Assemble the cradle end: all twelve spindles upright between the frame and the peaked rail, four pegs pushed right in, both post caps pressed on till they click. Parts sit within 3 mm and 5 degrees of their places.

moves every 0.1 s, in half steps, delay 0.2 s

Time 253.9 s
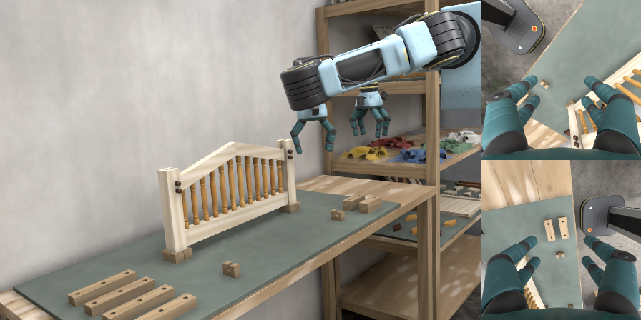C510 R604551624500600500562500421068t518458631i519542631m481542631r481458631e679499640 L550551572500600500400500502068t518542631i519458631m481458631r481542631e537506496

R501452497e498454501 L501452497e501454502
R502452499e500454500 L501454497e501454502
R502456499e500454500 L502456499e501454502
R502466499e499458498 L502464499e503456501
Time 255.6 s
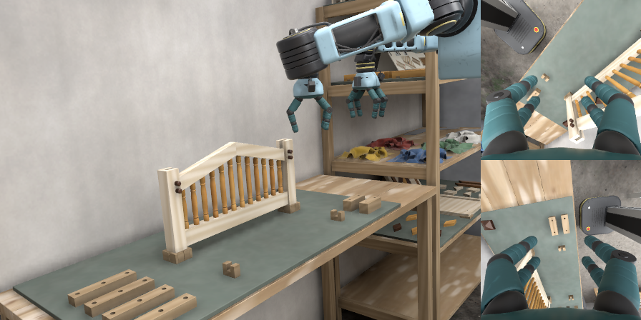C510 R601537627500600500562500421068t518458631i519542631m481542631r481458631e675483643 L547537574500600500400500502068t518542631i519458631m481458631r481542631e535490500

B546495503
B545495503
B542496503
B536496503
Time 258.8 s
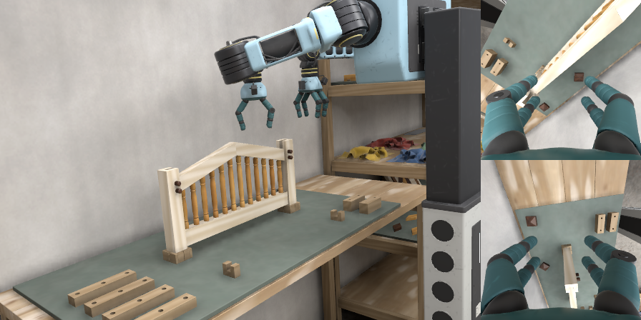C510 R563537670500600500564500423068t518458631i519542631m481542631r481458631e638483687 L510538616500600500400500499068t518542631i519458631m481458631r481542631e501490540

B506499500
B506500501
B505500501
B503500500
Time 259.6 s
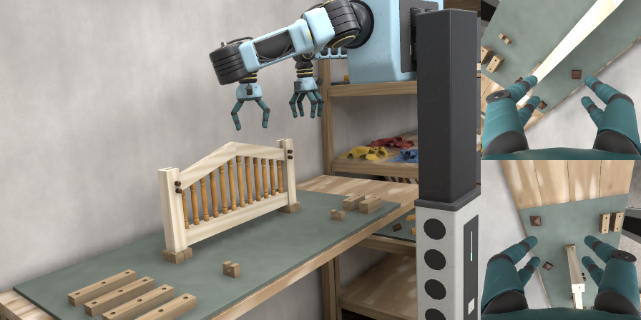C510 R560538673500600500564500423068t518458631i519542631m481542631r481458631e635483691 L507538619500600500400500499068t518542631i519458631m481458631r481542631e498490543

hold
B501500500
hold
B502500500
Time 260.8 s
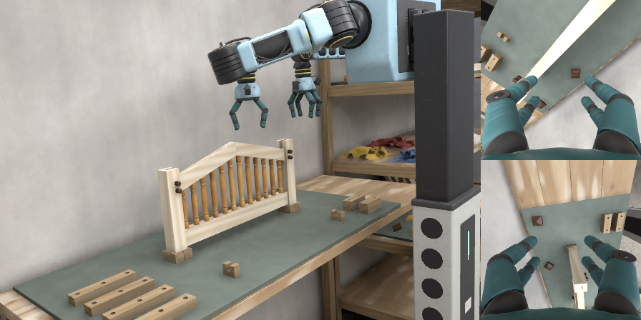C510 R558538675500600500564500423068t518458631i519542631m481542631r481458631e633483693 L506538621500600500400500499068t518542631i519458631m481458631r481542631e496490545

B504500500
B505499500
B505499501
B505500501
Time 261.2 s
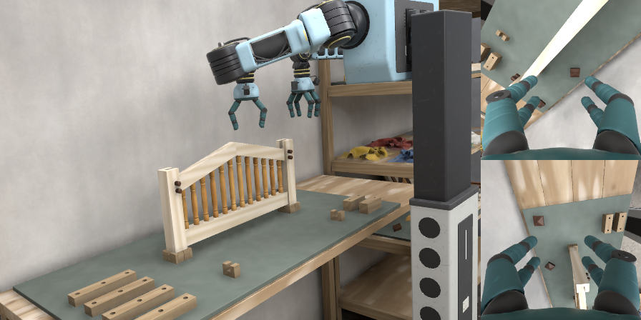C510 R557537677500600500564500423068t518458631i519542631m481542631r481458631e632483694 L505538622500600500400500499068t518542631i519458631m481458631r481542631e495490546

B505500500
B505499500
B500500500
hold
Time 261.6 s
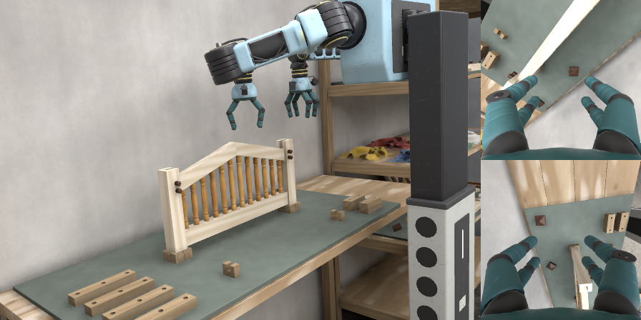C510 R556538678500600500564500423068t518458631i519542631m481542631r481458631e630483696 L503538624500600500400500499068t518542631i519458631m481458631r481542631e494490548

hold
hold
hold
hold
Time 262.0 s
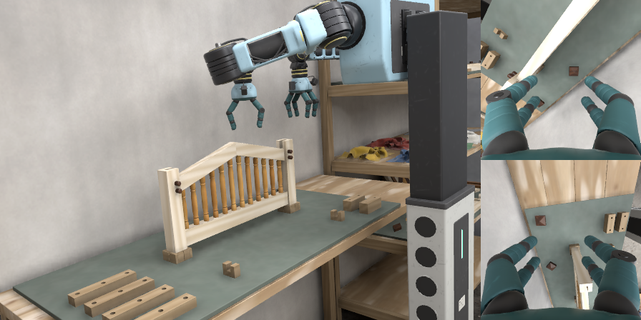C510 R556537678500600500564500423068t518458631i519542631m481542631r481458631e630483696 L503537623500600500400500499068t518542631i519458631m481458631r481542631e494490548

hold
hold
hold
hold
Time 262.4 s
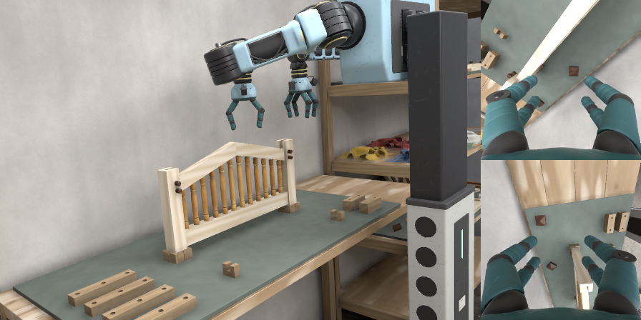C510 R555538678500600500564500423068t518458631i519542631m481542631r481458631e630483696 L503538624500600500400500498068t518542631i519458631m481458631r481542631e494490548

hold
hold
hold
hold
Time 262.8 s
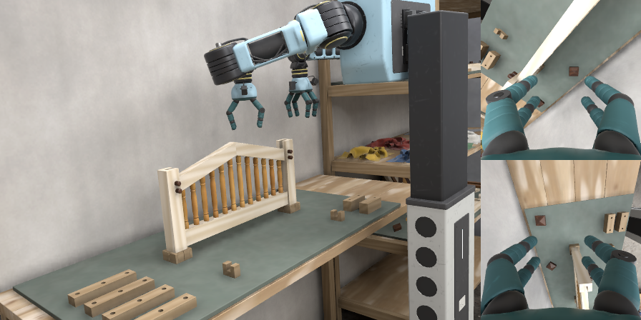C510 R556537678500600500564500423068t518458631i519542631m481542631r481458631e630483696 L503537623500600500400500498068t518542631i519458631m481458631r481542631e494490548

hold
hold
B499500500
B497500500
B495501500
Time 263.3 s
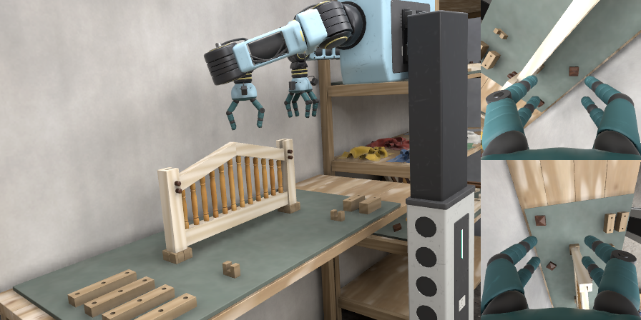C510 R556537678500600500564500423068t518458631i519542631m481542631r481458631e630483696 L503538623500600500400500499068t518542631i519458631m481458631r481542631e494490548

B495501499
R501496497 L501496497 B501500500
R488482513 L489482510
R466466535 L470466534
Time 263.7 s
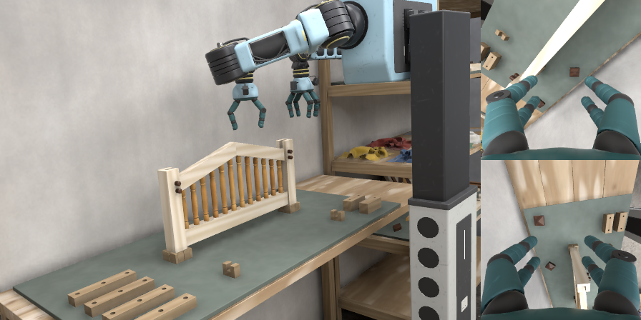C510 R557537677500600500564500423068t518458631i519542631m481542631r481458631e631483695 L505537622500600500400500499068t518542631i519458631m481458631r481542631e495490546

R450446550 L454446550
R444430552501498502500 L448430552501498502500
R450432545 L455430546
R460444537 L464442536
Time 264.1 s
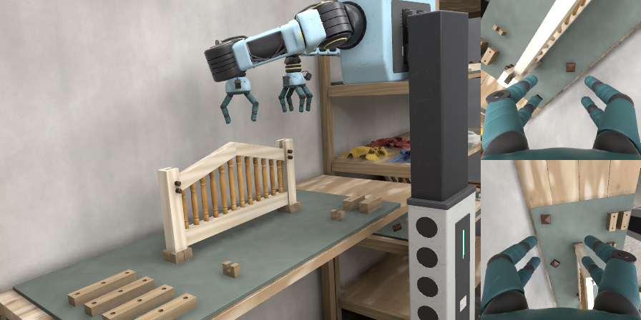C510 R550531684501600499564499424068t518458631i519542631m481542631r481458631e627481695 L498531629501600499400501498068t518542631i519458631m481458631r481542631e494488552

R476464523 L476466523
R489482512 L489484510
hold
hold
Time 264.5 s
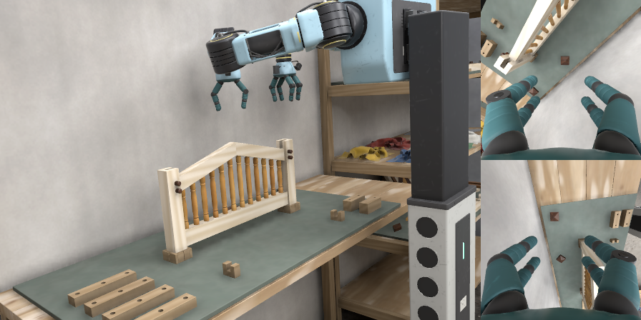C510 R543522690500600499565499424068t518458631i519542631m481542631r481458631e619476693 L491522635500600500400500498068t518542631i519458631m481458631r481542631e495483560

hold
hold
hold
L502500499
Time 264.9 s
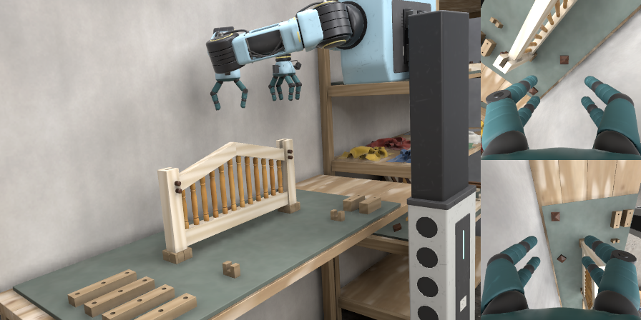C510 R543521690500600500565500424068t518458631i519542631m481542631r481458631e619476693 L491521635500600500400500498068t518542631i519458631m481458631r481542631e495482560

hold
L504500499
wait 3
R501502497 L502502499
R501514497e497514499 L502514499e501514504
R502530499e497532499 L502530499e501532504
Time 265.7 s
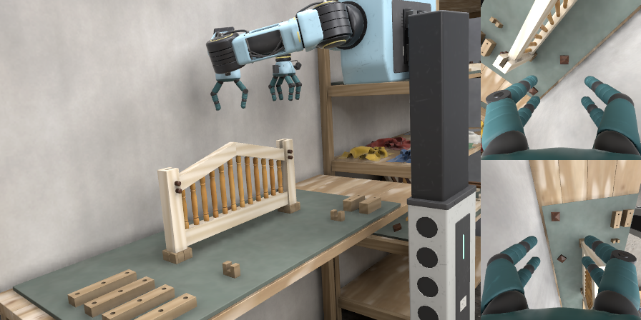C510 R543521690500600500565500424068t518458631i519542631m481542631r481458631e619476693 L491522635500600500400500498068t518542631i519458631m481458631r481542631e495482560

R504548499e497546499 L501546497e501546502
R502556499e497552499 L501556497e501552502
R501558497e497554499 L502558499e501554502
R503550497e497552499 L502550499e501552504
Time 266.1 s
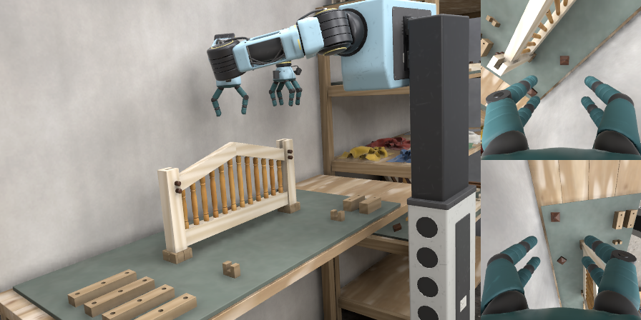C510 R543528690500600500565500424068t518458631i519542631m481542631r481458631e619480693 L491528636500600500400500498068t518542631i519458631m481458631r481542631e495487560

R504534499e497544499 L503534497e501544504
R504516499 L503516497
hold
hold
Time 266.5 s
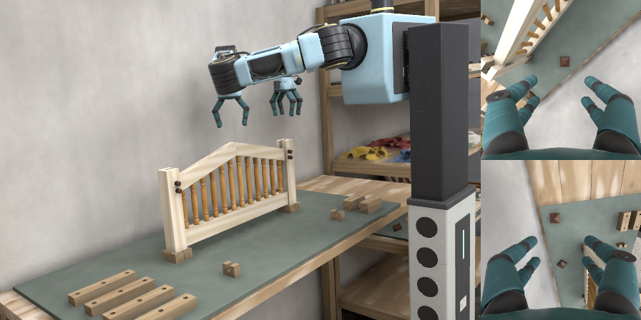C510 R543536691500600500565500424068t518458631i519542631m481542631r481458631e619489693 L491537636500600500400500498068t518542631i519458631m481458631r481542631e495496560

hold
Le496480501
Le492450496
Le492428494
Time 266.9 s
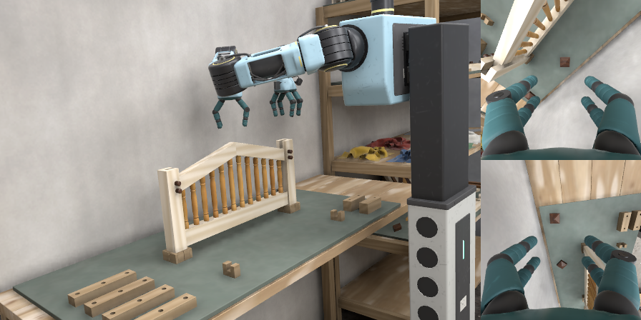C510 R543537690500600500565500424068t518458631i519542631m481542631r481458631e619491693 L491537636500600500400500498068t518542631i519458631m481458631r481542631e495498560

Re497502499 Le496416495
Le502416499
Le508414506
Le514418510
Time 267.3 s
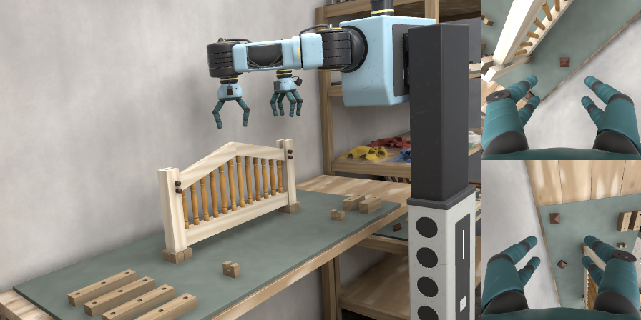C510 R543537690500600500565500424068t518458631i519542631m481542631r481458631e619491693 L491537636500600500400500498068t518542631i519458631m481458631r481542631e494486559

Le521416512
Le528418518
Le533420522
Le540422528
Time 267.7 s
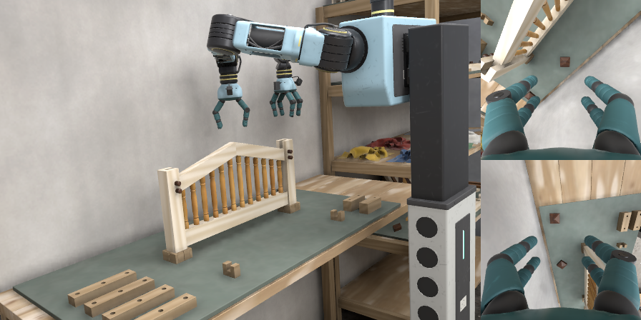C510 R543537690500600500565500424068t518458631i519542631m481542631r481458631e619491693 L491537636500600500400500498068t518542631i519458631m481458631r481542631e496471560

Le543430532
Le532454525
hold
hold
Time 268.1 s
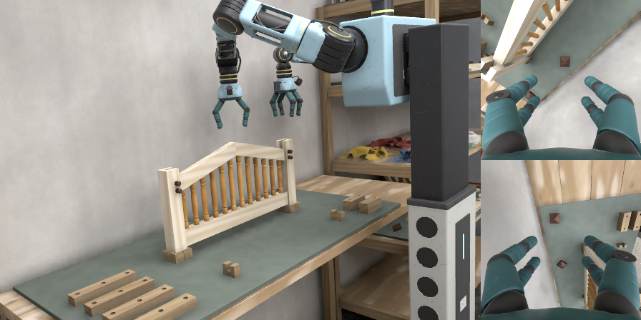C510 R543537690500600500565500424068t518458631i519542631m481542631r481458631e619491693 L491537636500600500400500498068t518542631i519458631m481458631r481542631e502456564

hold
R492524507 L492524507e489530512
R483550517 L484550516e478558521
R476578523 L478578523500502500500e471584525
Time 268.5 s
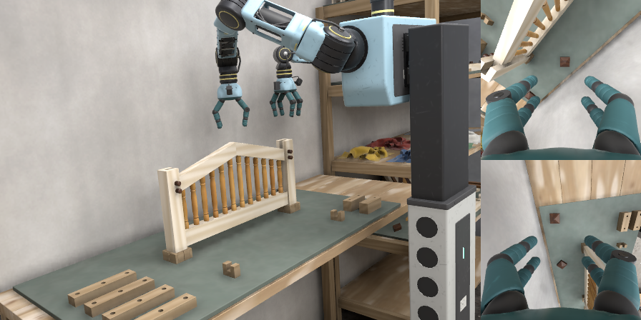C510 R542537691500600500565500424068t518458631i519542631m481542631r481458631e619491693 L491537636500600500400500498068t518542631i519458631m481458631r481542631e504453565

R474594524 L476596523e473596525
R483604517 L482606515e478598523
R491606510 L490606508
R499604503 L498604501e493578517
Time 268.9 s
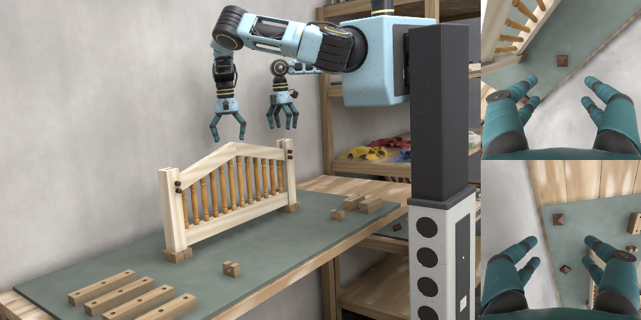C510 R538551695501600499565499424068t518458631i519542631m481542631r481458631e615496691 L487551640500600499400500499068t518542631i519458631m481458631r481542631e500466569

R502604499 L502604499e498574520
R501604497 L504606499
R501606497 L502606499
R502606499 L504606499
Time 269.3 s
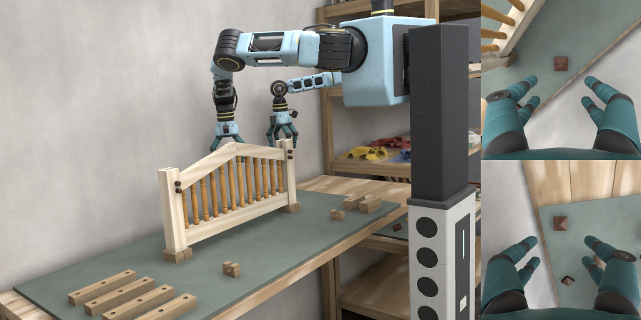C510 R537571696501600500565499424068t518458631i519542631m481542631r481458631e613504688 L486571641500600499400500499068t518542631i519458631m481458631r481542631e498480572

R504606499 L501606497
R503602497 L503604497
R503598497 L503598497
R503584497 L504582499
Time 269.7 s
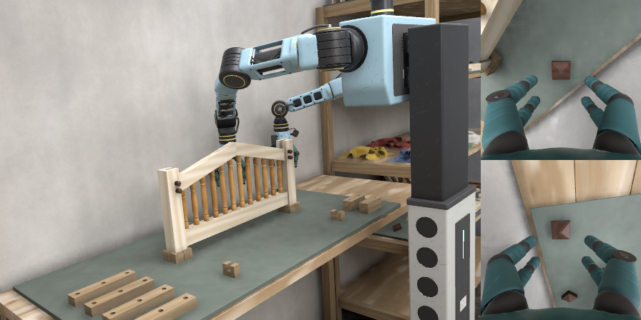C510 R537590696501600499565499424068t518458631i519542631m481542631r481458631e610511683 L486590641500600499400500498068t518542631i519458631m481458631r481542631e501493577

R504564499 L504564499
R502536499 L504538499
hold
hold
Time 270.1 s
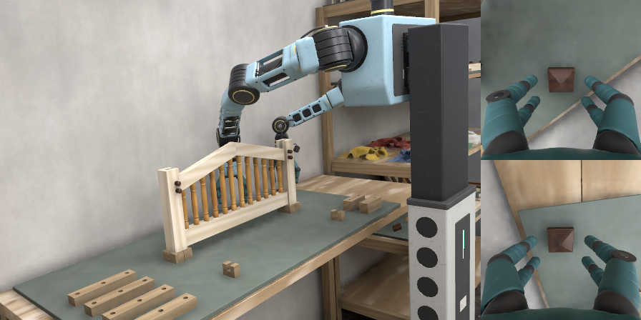C510 R537605696500600499565499424068t518458631i519542631m481542631r481458631e605518677 L486605641500600499400500499068t518542631i519458631m481458631r481542631e505504581

R503500497
hold
hold
hold
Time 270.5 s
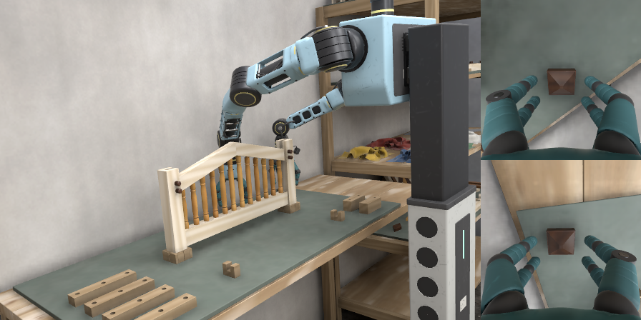C510 R537606696500600500565500424068t518458631i519542631m481542631r481458631e604519675 L486606641500600500400500499068t518542631i519458631m481458631r481542631e506506581

R503496497500502500500
L503496497
hold
hold
hold
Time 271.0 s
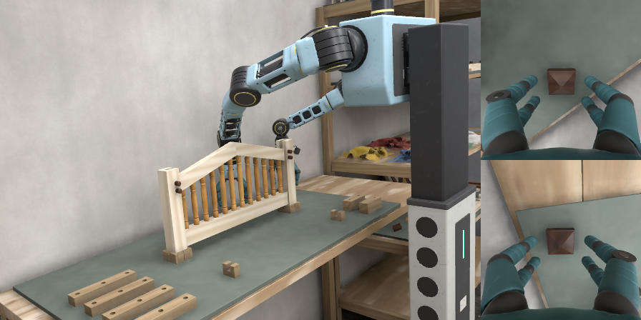C510 R537606695500600500564500423068t518458631i519542631m481542631r481458631e604519675 L486606641500600500400500498068t518542631i519458631m481458631r481542631e506506581

R504512501500498500500t500505500i500495500m500495500r500506500 L501514497500498500500t500496500i500505500m500504500r500495500
R504526501 L499528498500496500500
R504532501t500505500i500495500m500495500r500506500 L499536498t500495500i500505500m500504500r500495500
R504530499t500505500i500495500m500495500r500505500 L501532497500498500500t500495500i500505500m500504500r500495500
R501522497t500505500i500495500m500495500r500505500 L503524497t500495500i500505500m500505500r500495500
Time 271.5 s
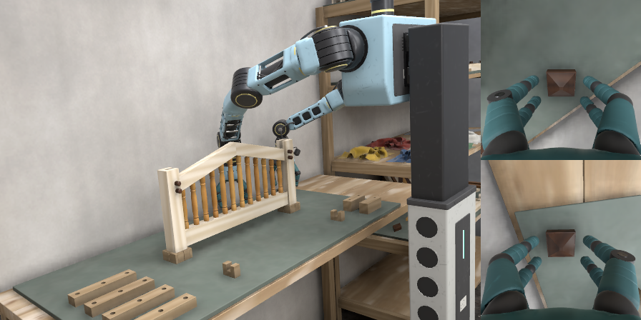C510 R537608696500600500565500424061t518462631i519539631m481539631r481462631e603520674 L486608641500600500400500497062t518539631i519461631m481460631r481539631e507508582

R503514497t500505500i500495500m500495500r500505500 L503516497t500495500i500505500m500505500r500495500
Rt500505500i500495500m500495500r500505500 Lt500495500i500505500m500505500r500495500
Rt500505500i500495500m500495500r500505500 Lt500495500i500505500m500505500r500495500
Rt500501500i500499500m500499500r500501500 Lt500495500i500501500m500505500r500495500
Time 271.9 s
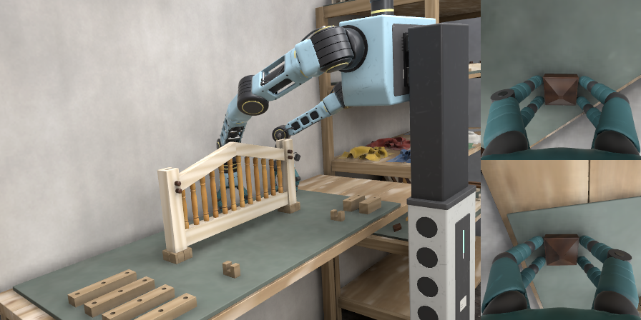C510 R537613696500600499565499424050t518467631i519534631m481534631r481467631e599521669 L486613641500600500400500497051t518534631i519466631m481465632r481533631e511513584

Rt500509498i500484497m500484497r500515497 Lt500499499i500502499m500502499r500498499
Rt500519494i500470490m500470490r500530490 Lt500489497i500518496m500517496r500484496
Rt500526491i500461484m500461484r500539484 Lt500480494i500533489m500531490r500470490
Lt500474491i500540483m500540484r500461484
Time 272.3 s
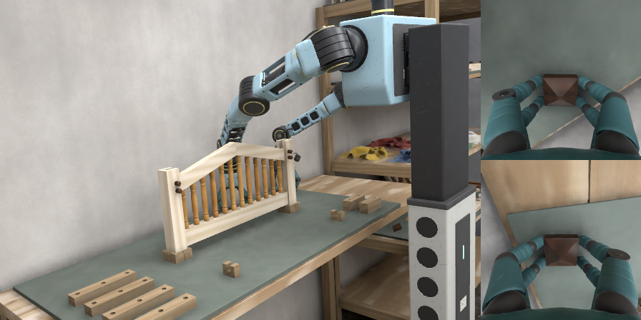C510 R537613696500600500565500424045t518470631i519531631m481531631r481470631e599522668 L486613641500600500400500497047t518531631i519468631m481467631r481531631e511513584

R503494497r500537484 L503494497
R503476497 L503468497
R504452499 L501436497r500463484
R506426498 L498402494
